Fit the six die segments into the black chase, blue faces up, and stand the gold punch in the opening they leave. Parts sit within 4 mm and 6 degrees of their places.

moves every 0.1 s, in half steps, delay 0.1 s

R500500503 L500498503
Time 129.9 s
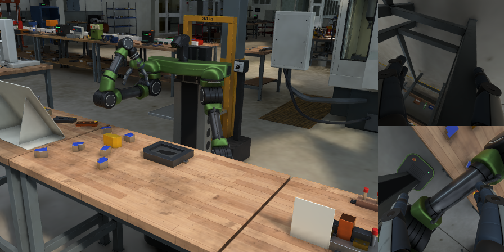C519 R419610781495599488406491466126t500425646i512574647m488574647e379627748 L583759618515588454549533580126t500575645i512426647m488426647e547696713

L499508511
L496522524504500502500
L494544544508498501500
L496562561513498503500
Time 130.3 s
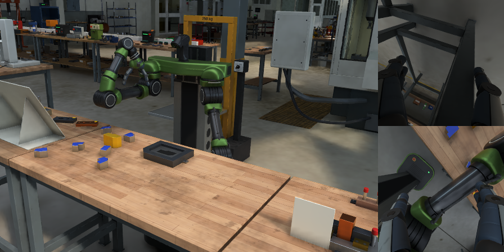C519 R419610781495599488406491466126t500425646i512574647m488574647e379627748 L582762620514588455549533581126t500575645i512426647m488426647e547697714

L498576579515498503500
L500582591515496503500
L502584597514494504500
L506582601514494504500
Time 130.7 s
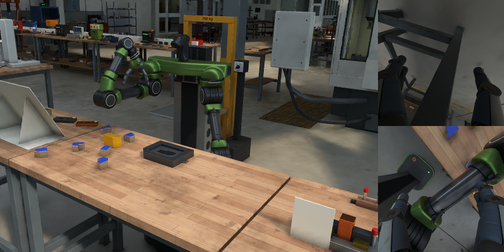C519 R419610781495599488406491466126t500425646i512574647m488574647e379627748 L582776634514592464547526584126t500575645i512426647m488426647e546702722

L511578605514492504500
L517572608514490504500
L525566609514488504500
L535558611511484504500
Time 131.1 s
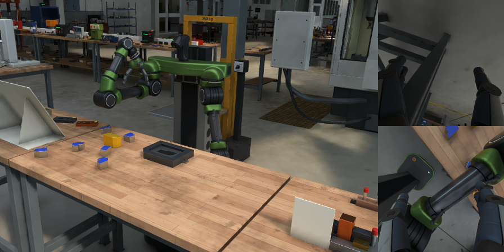C519 R419610781495599488406491466126t500425646i512574647m488574647e379627748 L584787649513595471543521588126t500575645i512426647m488426647e546706728

L555538605506480501500
L577514590499476498500
L595484564492474496500
L606460540486474493500
